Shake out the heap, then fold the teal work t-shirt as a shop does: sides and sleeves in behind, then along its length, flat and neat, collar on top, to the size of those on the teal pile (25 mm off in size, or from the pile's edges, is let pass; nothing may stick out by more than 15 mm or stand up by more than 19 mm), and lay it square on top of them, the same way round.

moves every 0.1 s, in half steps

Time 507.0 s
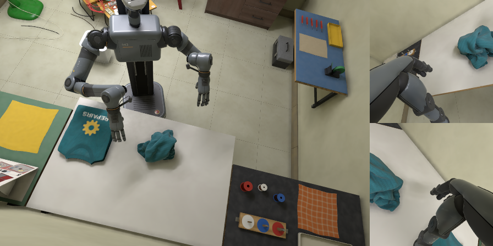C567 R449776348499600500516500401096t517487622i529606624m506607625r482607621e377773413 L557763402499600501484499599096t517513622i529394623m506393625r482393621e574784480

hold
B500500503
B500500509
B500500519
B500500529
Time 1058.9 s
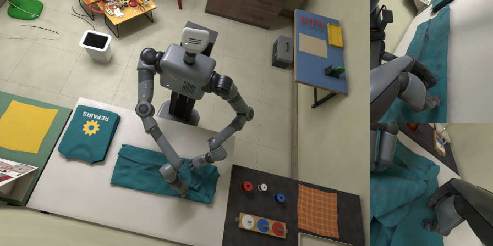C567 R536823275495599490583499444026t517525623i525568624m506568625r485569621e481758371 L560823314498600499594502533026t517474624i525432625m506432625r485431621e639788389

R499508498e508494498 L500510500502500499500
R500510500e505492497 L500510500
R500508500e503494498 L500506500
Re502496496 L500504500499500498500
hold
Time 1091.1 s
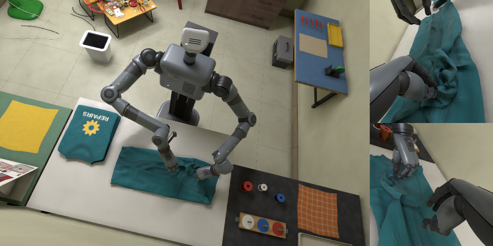C567 R521801307505599491549490413026t517525623i525568625m506568624r486568621e435753388 L567823298500600501596500527000t515459624i524447626m506448625r487452621e638781376

hold
hold
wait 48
L498494497
L499486494
L497480490500498500500
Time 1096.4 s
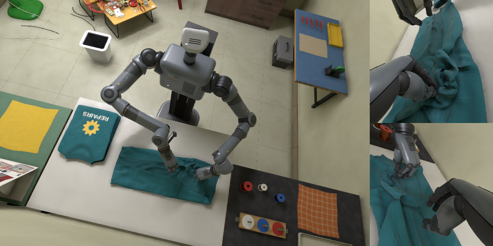C567 R521801307505599491549490413026t517525623i525568625m506568624r486568621e435753388 L567822297500600501596500527000t515456624i524449625m506448625r487452621e638781375

L496480486
L496488484499496498500
L495492482499492498500
L494494481501490497500
L493494476501490497500
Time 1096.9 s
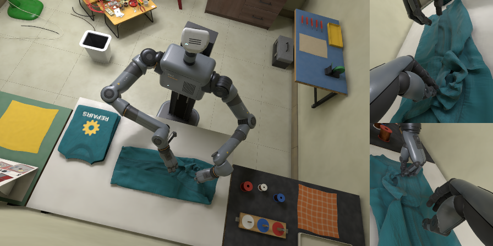C567 R521801307505599491549490413026t517525623i525568625m506568624r486568621e435753388 L566818293501600501595499531000t515456624i524449625m506448625r487452621e636780371

L492496474501490497500
L492498474499490498500
L491496473500490500500
L490496471502490499500
L491498468501490497500
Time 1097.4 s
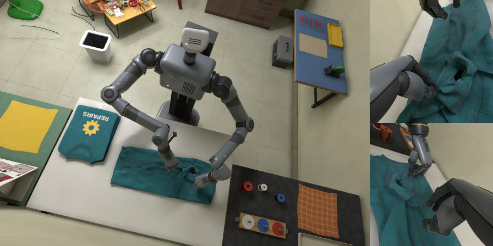C567 R521801307505599491549490413026t517525623i525568625m506568624r486568621e435753388 L563817285503600502591497541000t515456624i524449625m506447625r487452621e632780366

L490500467501490497500
L491500473499492498500
L495498482
L498498492499498498500
hold
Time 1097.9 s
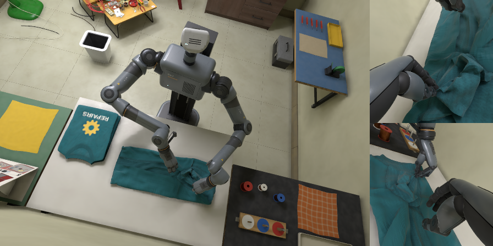C567 R521801307505599491549490413026t517525623i525568625m506568624r486568621e435753388 L561817279505600502589495546000t515456624i524449625m506447625r487452621e628780361

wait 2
L500500500
L499500498
L497500495500498500500
L496500489502494499500
L495500482502492499500
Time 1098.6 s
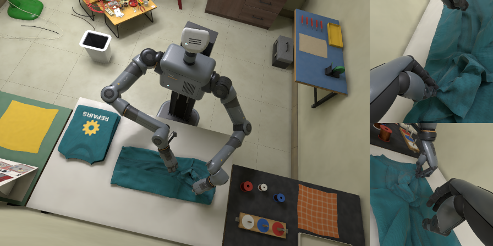C567 R521801307505599491549490413026t517525623i525568625m506568624r486568621e435753388 L561817277505600503588494548000t515456624i524449625m506447625r487452621e627780360

L493500479502490496500
L492502477502490496500
L492502477501490497500
L493504479501490497500
L491504480502490496500
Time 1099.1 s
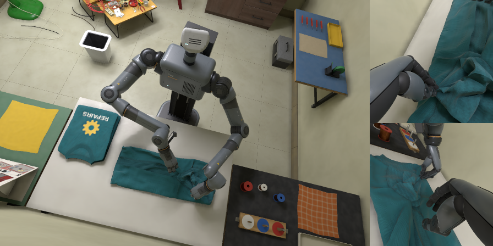C567 R521801307505599491549490413026t517525623i525568625m506568624r486568621e435753388 L559818271507600505583491556000t515456623i524450625m506447625r487452621e622779356

L493506479504488495500
L491508480504488495500
L491508480503488494500
L490510483503490494500
L492510486502492496500
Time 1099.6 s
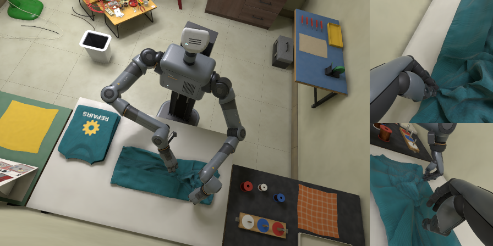C567 R521801307505599491549490413026t517525623i525568625m506568624r486568621e435753388 L556820266512599510576484563000t515456623i524450625m506447625r487452621e616778351

L495508491501494497500
hold
L499500498500500500500
hold
hold
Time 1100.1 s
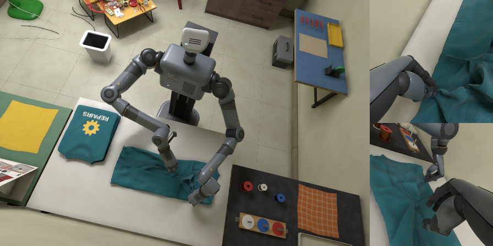C567 R521801307505599491549490413026t517525623i525568625m506568624r486568621e435753388 L556822265513599511574483565000t514456623i524450625m506447625r487452621e614778350

hold
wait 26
L497498499
L493496500500502500500
L486494499502504499500
L484496500502504499500
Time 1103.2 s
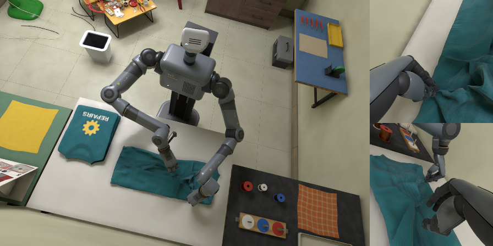C567 R521801307505599491549490413026t517525623i525568625m506568624r486568621e435753388 L554821265513598511575483564000t514456623i524452624m506447625r487452621e613778349

L482498501500504500500
L483500503500506500500
L484502504500506500500
L486506504500504500500
L488506503
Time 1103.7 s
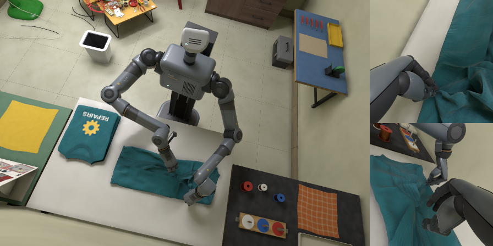C567 R521801307505599491549490413026t517525623i525568625m506568624r486568621e435753388 L550821265514598511578482560000t514456623i524452624m506447625r487452621e610778348

L492504502500502500500
L497502502
hold
hold
hold
L501502502498502501500
